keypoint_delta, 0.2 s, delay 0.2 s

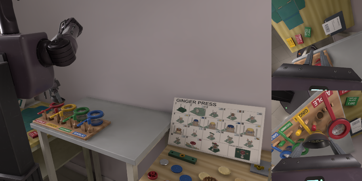R -531 479 1296, 21 97 12, -50 0 87, 89. L -675 524 1467, 0 100 0, 88 0 47, 24. Base. Camera 636, -2 33 94, 100 7 0

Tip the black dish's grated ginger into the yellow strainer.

R534500519440508479451508459 L502500500499500500499500500 B500500500
